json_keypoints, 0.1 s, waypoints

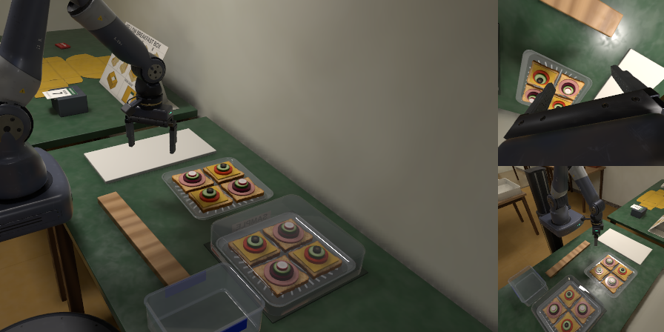R 416 21 977, 0 0 -100, -69 73 0, 110. Base. Camera -27 -1044 1599, 51 69 -51, 83 -56 6
{"arm": {"points": [416.3, 21.1, 1096.5, 460.6, -26.0, 976.4, 371.4, 68.5, 976.7]}, "base": [0.0, 0.0, 0.000]}

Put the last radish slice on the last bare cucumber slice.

{"done": true}
